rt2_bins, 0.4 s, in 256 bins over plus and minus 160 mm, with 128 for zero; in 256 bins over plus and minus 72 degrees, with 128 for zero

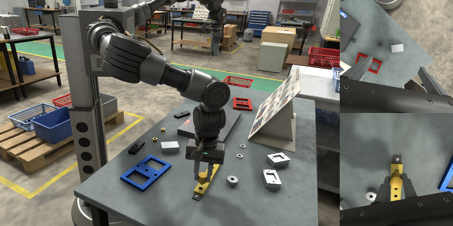R 429 -596 909, 0 0 -100, -97 23 0, 27. L 585 270 1125, 0 0 -100, 0 100 0, 110. Base. Camera 308 -1200 1422, 2 90 -44, 100 0 3

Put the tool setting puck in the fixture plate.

0 151 187 140 128 128 128 255 128 128 128 128 128 128 0 128 128 128
